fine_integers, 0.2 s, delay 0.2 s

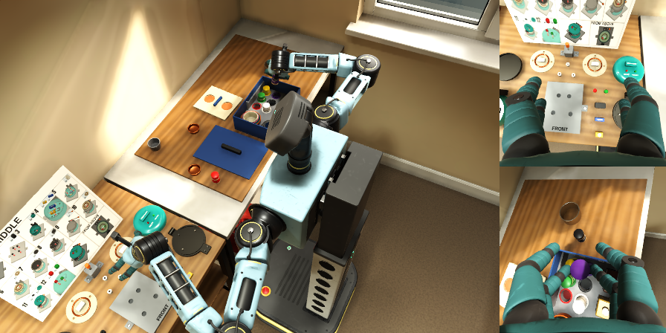R 395 -529 158, 32 -53 -79, -94 -26 -21, 51, tips 19 -41 135, 19 26 134, -19 17 133, -19 -26 132. L 403 416 212, 61 5 -79, 9 -100 0, 112, tips 19 66 131, 19 -66 131, -19 -66 131, -19 66 131. Base. Camera -213 603 1316, 34 -47 -82, -87 -50 -7
39537,-52931,15845,21515,-17554,9035,5097,1872,-4076,13470,1857,2640,13431,-1857,1745,13268,-1857,-2559,13210,40268,41625,21229,-29438,-1319,-10087,11170,1856,6610,13104,1857,-6613,13102,-1857,-6613,13102,-1857,6614,13101,0,0,0

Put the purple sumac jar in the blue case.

40159,-52150,15626,23073,-13235,9608,5104,1871,-4096,13469,1857,2675,13436,-1857,1280,13140,-1857,-2170,13130,40286,41602,21217,-29434,-1320,-10108,11170,1856,6612,13103,1857,-6613,13101,-1857,-6612,13102,-1857,6616,13100,9,8,1
